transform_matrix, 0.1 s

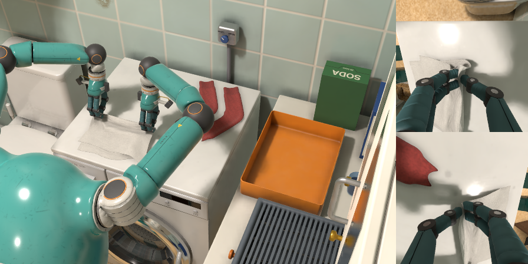R 522 -88 893, -20 -1 -98, -98 1 20, 0, tips 0 -7 144, 12 9 145, -12 11 145. L 523 117 893, -20 0 -98, 98 -1 -20, 0, tips 0 5 145, 12 -11 145, -12 -11 145. Base. Camera -564 -744 2181, 63 28 -72, 37 -93 -3
right matrix: -0.004 -0.979 -0.202 0.522 -1.000 0.006 -0.007 -0.088 0.008 0.202 -0.979 0.893; gripper: 0.000; thumb: 0.000 -0.007 0.144; index: 0.012 0.009 0.145; middle: -0.012 0.011 0.145
left matrix: 0.008 0.979 -0.203 0.523 1.000 -0.009 -0.002 0.117 -0.004 -0.203 -0.979 0.893; gripper: 0.000; thumb: 0.000 0.005 0.145; index: 0.012 -0.011 0.145; middle: -0.012 -0.011 0.145
base: 0.000 0.000 0.000

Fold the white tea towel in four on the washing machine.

right matrix: -0.005 -0.987 -0.159 0.543 -1.000 0.005 -0.002 -0.088 0.003 0.159 -0.987 0.885; thumb: 0.000 0.019 0.128; index: 0.012 -0.011 0.135; middle: -0.012 -0.008 0.135
left matrix: 0.008 0.988 -0.157 0.543 1.000 -0.009 -0.006 0.117 -0.007 -0.157 -0.988 0.885; thumb: 0.000 -0.024 0.126; index: 0.012 0.009 0.135; middle: -0.012 0.011 0.135
